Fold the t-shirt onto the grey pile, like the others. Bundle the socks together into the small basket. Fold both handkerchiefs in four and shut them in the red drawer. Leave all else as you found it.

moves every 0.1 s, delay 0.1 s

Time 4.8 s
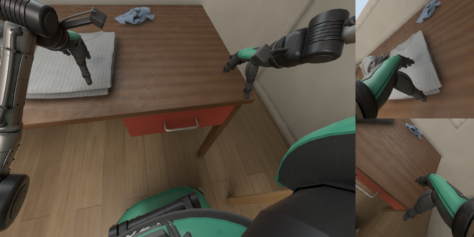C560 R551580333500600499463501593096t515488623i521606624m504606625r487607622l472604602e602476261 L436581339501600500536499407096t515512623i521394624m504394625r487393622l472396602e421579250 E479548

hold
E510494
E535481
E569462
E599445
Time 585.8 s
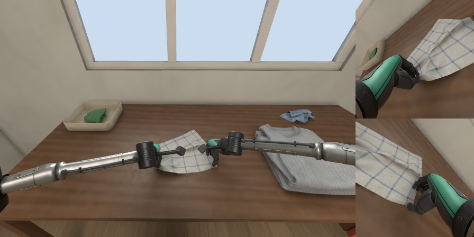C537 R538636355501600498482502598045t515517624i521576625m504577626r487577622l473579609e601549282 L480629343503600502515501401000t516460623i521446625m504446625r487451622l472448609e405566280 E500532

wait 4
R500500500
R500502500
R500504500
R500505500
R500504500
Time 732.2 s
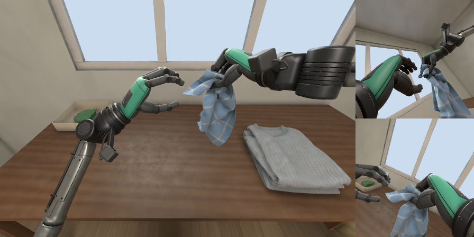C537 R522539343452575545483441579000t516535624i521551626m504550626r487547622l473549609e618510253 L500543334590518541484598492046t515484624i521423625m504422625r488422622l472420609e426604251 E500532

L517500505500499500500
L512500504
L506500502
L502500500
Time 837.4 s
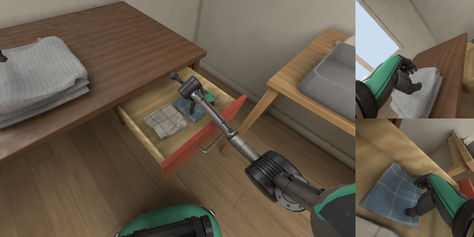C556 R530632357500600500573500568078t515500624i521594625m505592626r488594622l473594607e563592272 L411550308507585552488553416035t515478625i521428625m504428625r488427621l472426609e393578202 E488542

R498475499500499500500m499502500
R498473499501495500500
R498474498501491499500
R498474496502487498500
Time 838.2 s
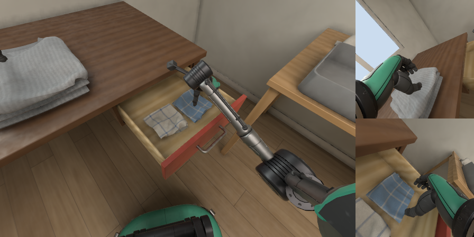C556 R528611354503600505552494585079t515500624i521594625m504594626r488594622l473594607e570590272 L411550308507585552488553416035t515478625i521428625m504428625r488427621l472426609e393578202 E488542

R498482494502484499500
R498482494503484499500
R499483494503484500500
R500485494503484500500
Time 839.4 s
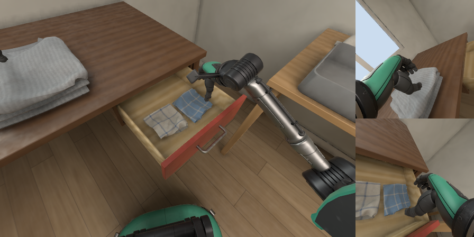C556 R527592347496598518481481596079t515500624i521594625m504594626r488594622l473594607e594583266 L411550309507585552488553416035t515478625i521428625m504428625r488427621l472426609e393578202 E488542

R501496496501491501500
R501498498501495501500
hold
R500499500500500500500
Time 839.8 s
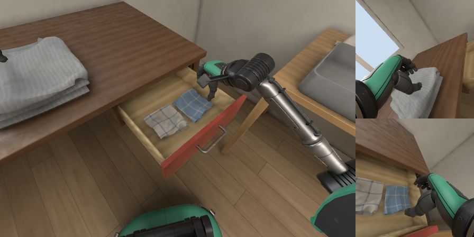C556 R528590345493598520470479593079t515500624i521594625m504594626r488594622l473594607e600580263 L411550309507585552488553416035t515478625i521428625m504428625r488427621l472426609e393578202 E488542

R500500500
R501500500t500504500i500496500m500498499r500497500l500497501
R505499500502499501500t500509500i500490500m500492499r500492500l500491502
R510497500506497503500t500513500i500487500m500488500r500488500l500488501
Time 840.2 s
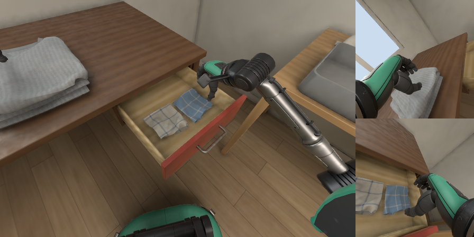C556 R528590345493598520470479593075t515502624i521592625m504592625r488593622l473591608e600580263 L411550309507585552488553416035t515478625i521428625m504428625r488427621l472426609e393578202 E488542

R516497499510495504500t500512500i500487500m500488500r500488500l499490500
R521497497512493505500t500511500i500489500m500488500r500488500
R522497494513493506500t500503500i500495500m500495500r500495500l499499499
R522498493513493506500t500502500i500497500m500495500r500495500l500498500
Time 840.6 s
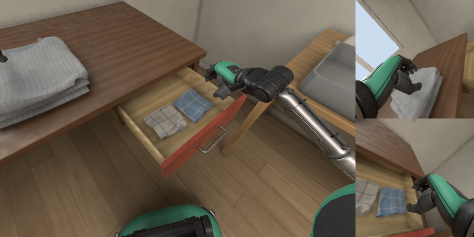C556 R535589345485593534465463586045t515516624i521576625m504577625r488578622l472579609e608577253 L411550309507585552488553416035t515478625i521428625m504428625r488427621l472426609e393578202 E488542

R522499490513492506500t500503500
R522500488513492506500t500502500m500499500r500498500
R521501486513493506500t501508499i500495500m500498500
R521502485513493506500t500501500i500500501m501500500
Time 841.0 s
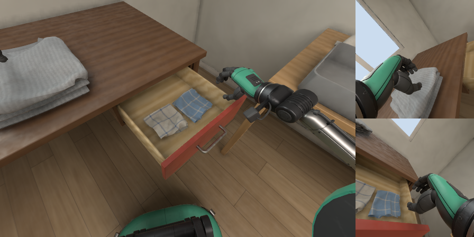C556 R544588341472583548460444572041t515518624i521574625m504575625r488575622l472577609e617570235 L411550309507585552488553416035t515478625i521428625m504428625r488427621l472426609e393579202 E488542

R521503482512493507500t500506500i500497500m500498500
R521505479511494507500t500498500i500502500m500501500
R523507475510494507500t500498500e514454485
R524510472509494507500m500501500e507466485
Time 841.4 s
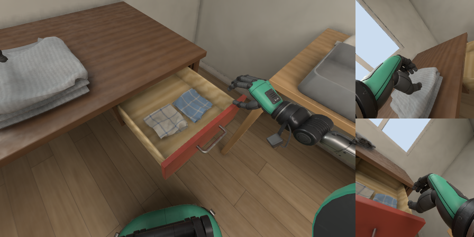C556 R553588333459569559461428557036t515522624i521573625m504574625r488575622l473577609e624554223 L411550309507585552488553416035t515478625i521428625m504428625r488427621l472426609e393578202 E488542

R523513470509493507500e501482483
R523515471509493507500e496498483
R518517474508493507500e494509486
R512517478507494507500e494513489
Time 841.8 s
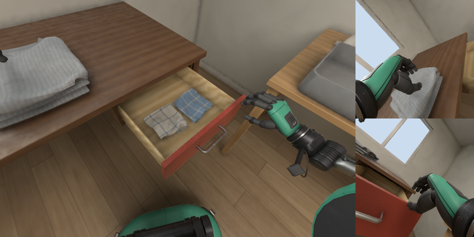C556 R562593321447556563464417542040t515520624i521574625m504574625r488575622l472577609e625545216 L411550309507585552488553416035t515478625i521428625m504428625r488427621l472426609e393579202 E488542

R503518479505497505500e492516489
R496520478503499503500e491515487
R489521475503499503500
R485522473502500503500
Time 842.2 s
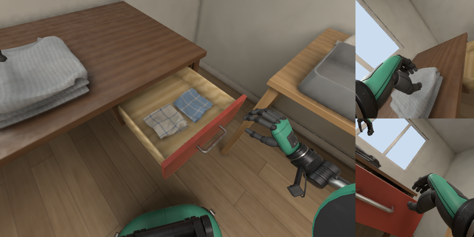C556 R563600311440547565468412535040t515520624i521574625m504574625r488575622l472577609e621551210 L411550308507585552488553416035t515478625i521428625m504428625r488427621l472426609e393578202 E488542

R482522474502500503500
R480523475503499502500
R478521478
R478518482501500501500
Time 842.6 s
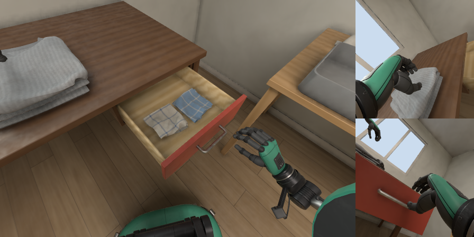C556 R554610300439542567472409530040t515520624i521574625m504574625r488575622l472577609e617557205 L411550308507585552488553416035t515478625i521428625m504428625r488427621l472426609e393578202 E488542

R482515487
R486511491
R492505495
hold
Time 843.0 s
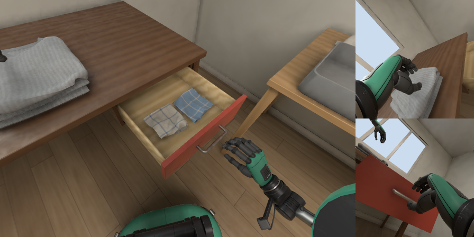C556 R547615295438541567473409530040t515520624i521574625m504574625r488575622l473577609e613563203 L411550308507585552488553416035t515478625i521428625m504428625r488427621l472426609e393578202 E488542

hold
hold
R498501503
R495503506
R493505510
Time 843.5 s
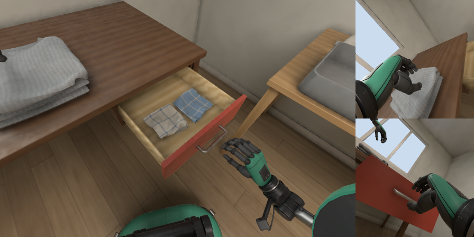C556 R547616295438541567472409530040t515520624i521574625m504574625r488575622l472577609e613563203 L411550308507585552488553416035t515478625i521428625m504428625r488427621l472426609e393578202 E488542

R491506512
R490506513500499500500
R490507513
R490507513
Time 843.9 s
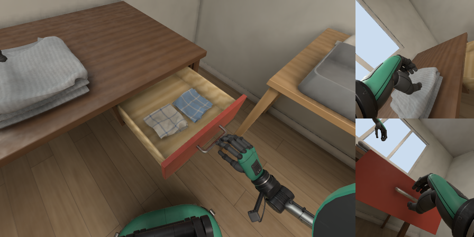C556 R543618300438541567472409530040t515520624i521574625m504574625r488575622l472577609e611568207 L411550308507585552488553416035t515478625i521428625m504428625r488427621l472426609e393578202 E488542

R490506513
R492505511
R494503507
R497502503
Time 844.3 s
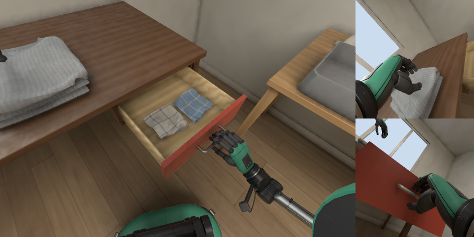C556 R539621305438541567472409530040t515520624i521574625m504574625r488575622l472577609e609574211 L411550308507585552488553416035t515478625i521428625m504428625r488427621l472426609e393578202 E488542

hold
hold
hold
Rt500505500i500495500m500495500r500495500l500496500
hold
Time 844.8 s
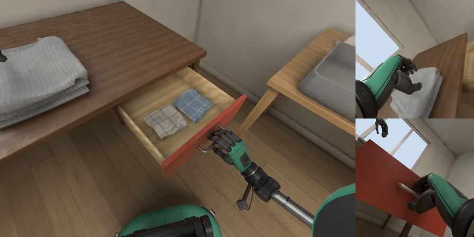C556 R538622306438541567472409530039t515520624i521574625m504574625r488575622l472577609e608575211 L411550308507585552488553416035t515478625i521428625m504428625r488427621l472426609e393578202 E488542

Ri500495500m500495500r500495500l500496500
Rt500503500i500494500m500495500r500495500l500495500
Rt500503500i500495500m500495500r500495500
Rt500503500i500494500m500495500r500495500l500495500
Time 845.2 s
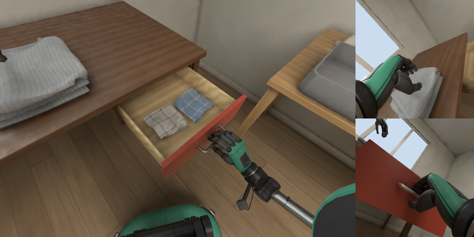C556 R538622306438541567472409530027t515525624i521566626m504567625r488568622l473571609e608575211 L411550308507585552488553416035t515478625i521428625m504428625r488427621l472426609e393578202 E488542

Rt500503500i500494500m500495500r500495500l500495500
Rt500504500i500494500m500495500r500495500l500495500
Ri500494500m500495500r500495500l500494500
Rt500504500i500494500m500495500r500495500l500494500
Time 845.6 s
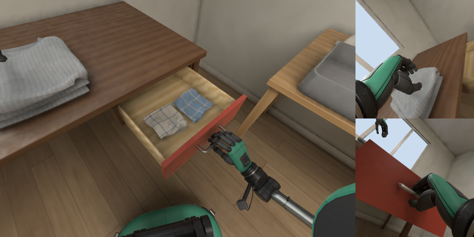C556 R538622306438541567472409530016t515529624i521559626m504561625r488561622l473565609e608575211 L411550308507585552488553416035t515478625i521428625m504428625r488427621l472426609e393578202 E488542

Rt500504500i500494500m500495500r500495500l500494500
Rt500504500i500494499m500495500r500495500l500494500
Rt499504500m500495500r500495500l500494500
Rt499504500i500498499m500495500r500495500l500500499
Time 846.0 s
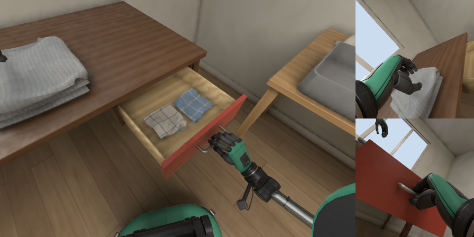C556 R538621306438541567472409530005t516533624i521553626m504555625r488555622l472558610e608575211 L411550308507585552488553416035t515478625i521428625m504428625r488427621l472426609e393578202 E488542

Rt500505500
Rt500505500
Rt500505500i499500500
Rt500505500r500499499
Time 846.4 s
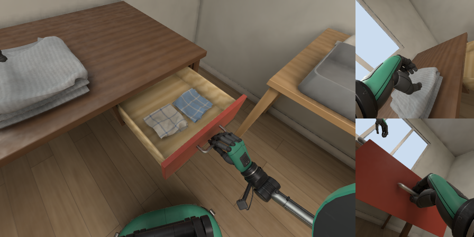C556 R538622306438541567472409530000t515539624i521553625m504551625r488552622l472559609e608575211 L411550308507585552488553416035t515478625i521428625m504428625r488427621l472426609e393578202 E488542

Rt501506498i500496499m500498499r500498499
Rt502518492i499489495m500495497r500496498
Rt504529484i499482491m501492495r501495498l500499500
Rt504531483i499482491m501492496r501494497l501498500
Rr501495498
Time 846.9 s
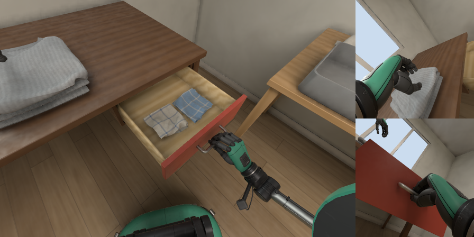C556 R538622306438541567472409530000t515543623i520552625m504548624r487551622l472559609e608575211 L411550308507585552488553416035t515478625i521428625m504428625r488427621l472426609e393578202 E488542

R501498500t504528485l501497499
Ri501482492l500497499
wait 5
R500498501t505530484
R497498503
R494498507l500498500
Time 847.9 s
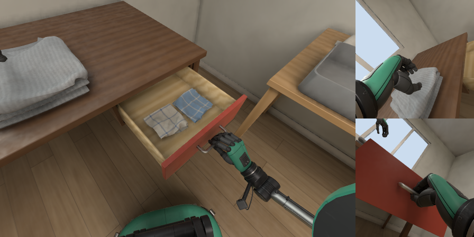C556 R538622306438541566471409530000t515543623i519551625m505547624r488550621l472558609e608575212 L411550308507585552488553416035t515478625i521428625m504428625r488427621l472426609e393578202 E488542

R490498511m500494497
R488497513
R487497514l500499500
R487497514t505530484
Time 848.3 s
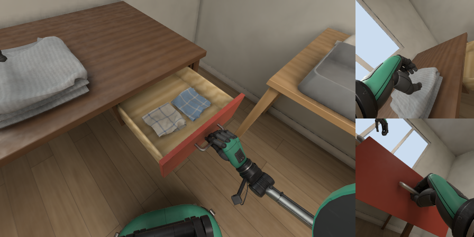C556 R534622310438541567472409530000t514543623i520551625m504546623r488546620l472557609e606578214 L411550308507585552488553416035t515478625i521428625m504428625r488427621l472426609e393578202 E488542

R488497514
R488497513l500499500
R488497513
R488497513
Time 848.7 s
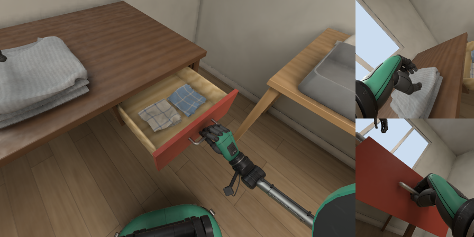C556 R529622316437541567472409530000t514543623i520551625m503546623r488546620l472556609e604582218 L411550308507585552488553416035t515478625i521428625m504428625r488427621l472426609e393578202 E488542

R488497513l500499500
R488497513
R488497513
R488497513l501499500
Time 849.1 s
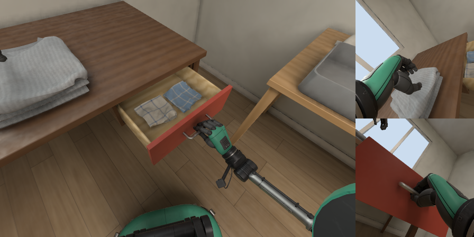C556 R524622321437541567472409530000t514543623i520551625m503546623r488546620l472555609e600586222 L411550308507585552488553416035t515478625i521428625m504428625r488427621l472426609e393578202 E488542

R488497513
R488497513
R488497513l500499500
R488497513
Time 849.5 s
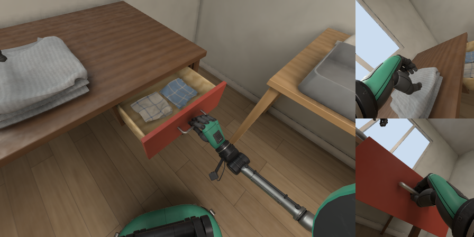C556 R518622327437540567472409529000t514543623i520551625m503546623r488546620l473555609e597589227 L411550308507585552488553416035t515478625i521428625m504428625r488427621l472426609e393578202 E488542

R488497513l500498499
R488497513
R488497512
R488497512l500499500
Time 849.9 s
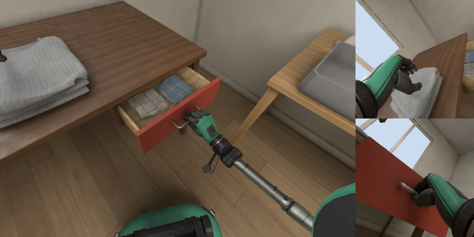C556 R513622333437540567472409529000t514543623i520551625m503546623r488546620l473554609e593592231 L411550308507585552488553416035t515478625i521428625m504428625r488427621l472426609e393578202 E488542

R488497513
R488497513
R488497513
R488497512
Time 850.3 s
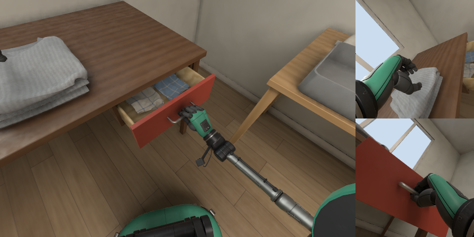C556 R508622338437540567472409529000t514543623i520551625m503546623r488546620l472554609e589595237 L411550308507585552488553416035t515478625i521428625m504428625r488427621l472426609e393578202 E488542

R488497512
R488497513
R488497513
R488497512
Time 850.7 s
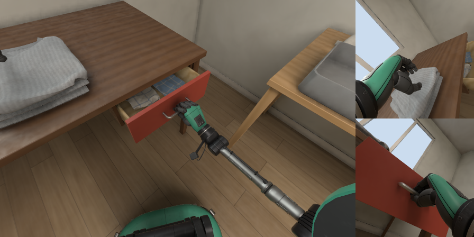C556 R503622344437540567472408529000t514543623i520551625m503546623r488546620l472554609e585596242 L411550308507585552488553416035t515478625i521428625m504428625r488427621l472426609e393578202 E488542

R488497512
R488496513
R488496513
R489497511
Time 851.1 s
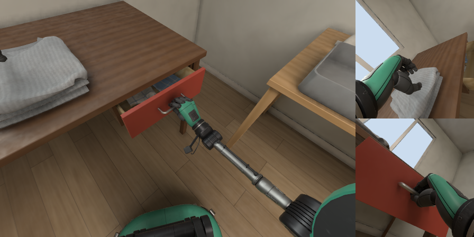C556 R498622349437540567472409529000t514543623i520551625m503546623r488546620l472554609e580597247 L411550308507585552488553416035t515478625i521428625m504428625r488427621l472426609e393578202 E488542

R492497508
R495496505
hold
hold
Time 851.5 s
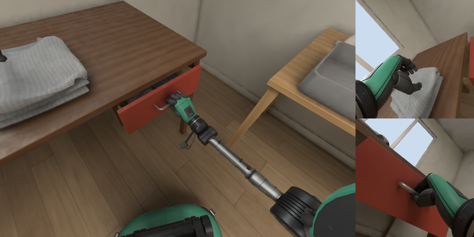C556 R494622353437540567472409529000t514543623i520551625m503546623r488546620l472554609e576598251 L411550308507585552488553416035t515478625i521428625m504428625r488427621l472426609e393578202 E488542

hold
R500497500
R499497501
R498496502
R497496502
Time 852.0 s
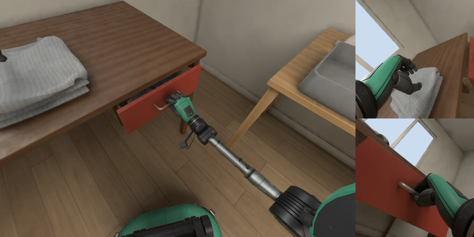C556 R494622353437540567472409529000t514543623i520551625m503546623r488546620l472554609e576598251 L411550308507585552488553416035t515478625i521428625m504428625r488427621l472426609e393578202 E488542

R497497502
R497497502
R498496502
R498497502
